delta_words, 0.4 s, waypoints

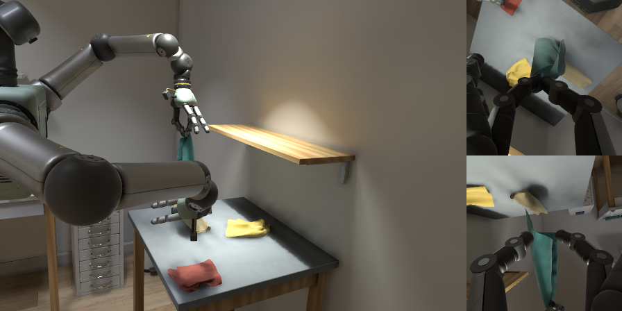R -104 399 933, -21 57 79, -97 -1 -25, 27, tips 0 -23 145, 23 102 129, 0 22 146, -23 102 129. L -159 186 1146, 10 97 -21, -81 20 55, 0, tips 0 4 143, 23 -78 145, 0 -7 149, -23 -87 141. Base. Camera 560, 2 22 98, 100 -7 0

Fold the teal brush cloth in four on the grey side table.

R left 1 cw 1 open 1t500499500i500500500m500500500r500500500 L right 4 away 3 tipnear 2 ccw 15 tipleft 3t500478487i500500500m500542469r500498499 B500500500
